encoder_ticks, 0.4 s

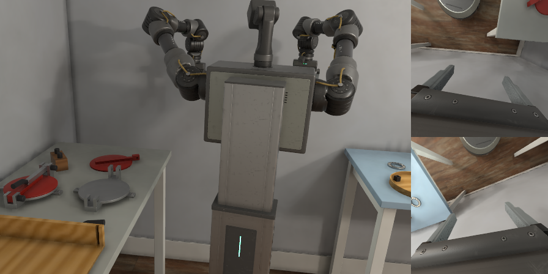R joints 129 7 -124 74 -74 44 151, 590 -146 354, 0 0 -100, 0 100 0, 110. L joints 136 40 -133 99 -75 31 140, 515 380 314, 0 0 -100, 0 100 0, 110. Torso joints 774. Base. Camera -1261 -129 688, 92 22 -33, 25 -97 4
3511,2133,633,2894,1202,2551,3769,110,3597,2508,534,3177,1192,2406,3638,110,774,0,0,2048

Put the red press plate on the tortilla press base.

3512,2134,636,2898,1202,2549,3772,110,3599,2510,534,3180,1192,2405,3639,110,774,0,0,2177
